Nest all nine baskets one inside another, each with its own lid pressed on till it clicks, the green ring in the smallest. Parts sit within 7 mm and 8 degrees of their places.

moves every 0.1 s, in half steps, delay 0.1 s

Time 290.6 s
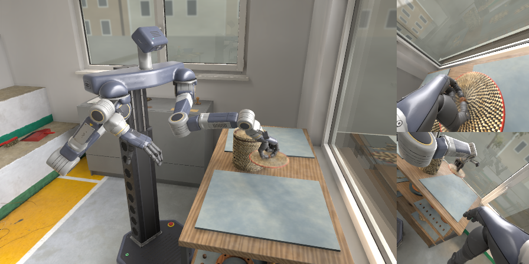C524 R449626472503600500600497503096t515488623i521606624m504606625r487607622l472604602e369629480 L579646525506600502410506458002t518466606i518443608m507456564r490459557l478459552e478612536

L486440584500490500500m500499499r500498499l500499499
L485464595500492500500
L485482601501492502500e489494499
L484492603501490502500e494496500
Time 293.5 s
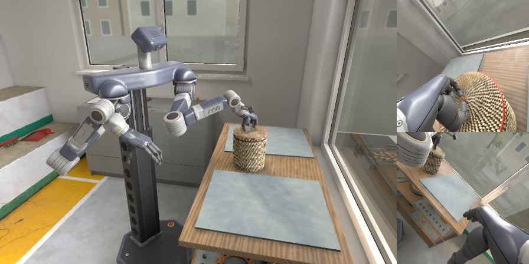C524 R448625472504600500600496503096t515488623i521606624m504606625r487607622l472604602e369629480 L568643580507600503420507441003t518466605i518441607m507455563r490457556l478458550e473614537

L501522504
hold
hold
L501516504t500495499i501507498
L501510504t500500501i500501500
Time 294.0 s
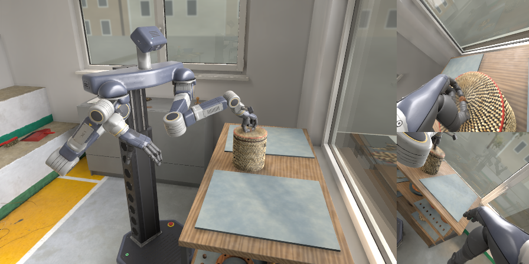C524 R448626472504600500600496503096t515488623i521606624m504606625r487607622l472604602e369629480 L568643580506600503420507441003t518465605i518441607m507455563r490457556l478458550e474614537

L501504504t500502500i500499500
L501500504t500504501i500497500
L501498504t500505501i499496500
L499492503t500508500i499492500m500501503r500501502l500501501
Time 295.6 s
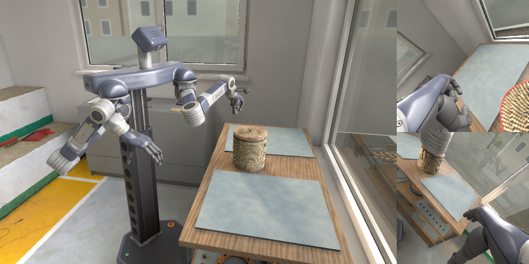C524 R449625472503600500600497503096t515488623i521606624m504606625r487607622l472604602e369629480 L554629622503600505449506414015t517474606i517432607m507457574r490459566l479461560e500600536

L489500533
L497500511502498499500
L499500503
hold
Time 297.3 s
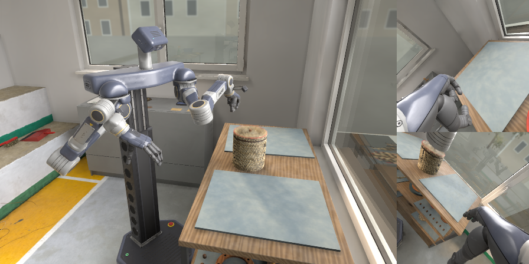C524 R449625472503600500600497503096t515488623i521606624m504606625r487607622l472604602e369629480 L553629628503600506452507412015t517474606i517432607m507457574r490460566l479461560e503600537

done
